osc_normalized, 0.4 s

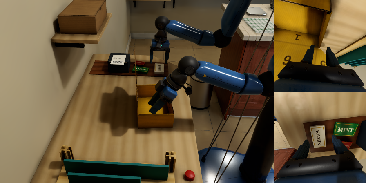R 459 -342 75, 3 -3 -100, 99 -14 3, 76. L 590 121 118, 56 -6 -83, 11 99 0, 40. Base. Camera 771 907 755, -12 -81 -57, -99 15 0

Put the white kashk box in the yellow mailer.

[-0.024, -0.050, -0.050, 0.043, 0.030, -0.111, -0.62, 0.000, 0.000, 0.000, 0.000, 0.000, 0.000, 0.14, 0.000, 0.000, 0.000]
